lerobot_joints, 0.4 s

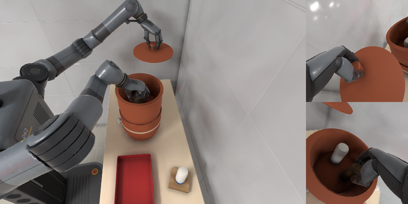R joints 120 36 -97 111 77 -65 97, 518 129 330, 0 -1 -100, 99 15 0, 39, tips 16 21 123, 26 77 125, 6 76 125, -13 42 57. L joints 58 67 -13 71 88 -88 -24, 656 426 427, 8 -6 -100, -81 58 -10, 19, tips 17 -29 123, 25 -65 124, 6 -64 124, -14 -58 121. Torso joints 551. Camera 471 -431 908, 15 66 -74, 98 -20 2
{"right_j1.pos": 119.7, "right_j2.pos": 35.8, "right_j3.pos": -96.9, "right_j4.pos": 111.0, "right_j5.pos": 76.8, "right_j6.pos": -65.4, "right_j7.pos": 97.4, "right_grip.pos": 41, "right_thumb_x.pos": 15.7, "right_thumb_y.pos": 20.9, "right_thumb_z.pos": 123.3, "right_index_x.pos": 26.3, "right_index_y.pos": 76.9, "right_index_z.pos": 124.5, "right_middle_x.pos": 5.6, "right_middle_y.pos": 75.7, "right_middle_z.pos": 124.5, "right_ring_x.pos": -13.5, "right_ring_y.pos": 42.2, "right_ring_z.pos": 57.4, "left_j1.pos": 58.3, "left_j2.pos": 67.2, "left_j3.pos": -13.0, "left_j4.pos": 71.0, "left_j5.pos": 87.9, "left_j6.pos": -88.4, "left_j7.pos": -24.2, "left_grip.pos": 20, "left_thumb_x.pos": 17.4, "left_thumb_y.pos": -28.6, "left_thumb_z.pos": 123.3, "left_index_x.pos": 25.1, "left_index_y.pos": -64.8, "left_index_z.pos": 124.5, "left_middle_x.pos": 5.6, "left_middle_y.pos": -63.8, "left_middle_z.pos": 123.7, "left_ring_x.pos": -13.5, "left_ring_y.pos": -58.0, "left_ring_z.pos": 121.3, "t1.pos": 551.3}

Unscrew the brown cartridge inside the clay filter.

{"right_j1.pos": 111.1, "right_j2.pos": 45.3, "right_j3.pos": -91.6, "right_j4.pos": 111.3, "right_j5.pos": 87.1, "right_j6.pos": -43.2, "right_j7.pos": 42.5, "right_grip.pos": 25, "right_thumb_x.pos": 21.1, "right_thumb_y.pos": 59.7, "right_thumb_z.pos": 108.3, "right_index_x.pos": 24.4, "right_index_y.pos": 52.7, "right_index_z.pos": 118.5, "right_middle_x.pos": 5.6, "right_middle_y.pos": 52.8, "right_middle_z.pos": 116.4, "right_ring_x.pos": -13.3, "right_ring_y.pos": 41.8, "right_ring_z.pos": 57.7, "left_j1.pos": 58.1, "left_j2.pos": 67.6, "left_j3.pos": -12.7, "left_j4.pos": 71.7, "left_j5.pos": 88.1, "left_j6.pos": -88.6, "left_j7.pos": -23.8, "left_grip.pos": 5, "left_thumb_x.pos": 23.6, "left_thumb_y.pos": -65.7, "left_thumb_z.pos": 107.3, "left_index_x.pos": 23.2, "left_index_y.pos": -41.0, "left_index_z.pos": 115.4, "left_middle_x.pos": 5.6, "left_middle_y.pos": -47.4, "left_middle_z.pos": 115.2, "left_ring_x.pos": -13.7, "left_ring_y.pos": -57.9, "left_ring_z.pos": 121.3, "t1.pos": 551.0}
